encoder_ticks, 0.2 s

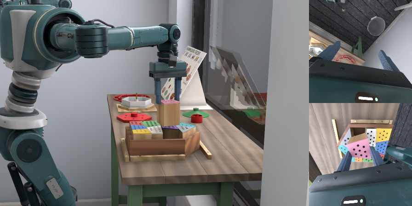R joints 83 99 -81 119 -89 92 119, 310 -456 1018, 1 -1 -100, -99 15 -1, 53. L joints 39 108 -31 112 107 -94 12, 305 484 1105, 0 0 -100, 0 100 0, 110. Torso joints 435. Base. Camera -463 -1706 1305, 49 85 -20, 87 -50 1
2997,3177,1127,3405,1040,3090,3400,53,2496,3277,1697,3321,3260,980,2184,110,435,0,0,2048

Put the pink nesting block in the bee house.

2986,3185,1129,3377,1038,3083,3523,38,2496,3277,1697,3321,3260,980,2184,110,435,0,0,2048
